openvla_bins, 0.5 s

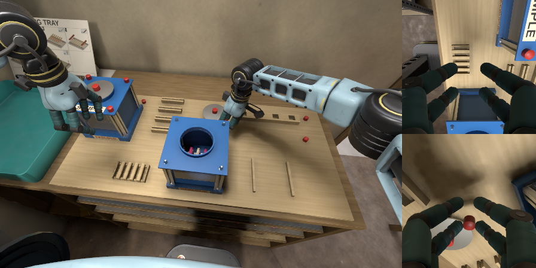R 108 -44 676, -8 53 84, -60 65 -47, 11, tips 18 -14 131, 19 13 130, -19 16 131, -19 -16 132. L -282 -29 455, 0 58 81, 13 -81 58, 27, tips 19 22 131, 19 -22 131, -19 -22 131, -19 22 131. Base. Head 7 54. Camera 1457, 0 -59 -81

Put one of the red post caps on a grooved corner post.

116 115 28 128 101 90 28 128 128 128 128 128 128 128 127 128 128 128 127 128 128 128 128 128 128 63 128 128 128 128 128 128 128 128 128 128 128 128 128 128 128 128 128
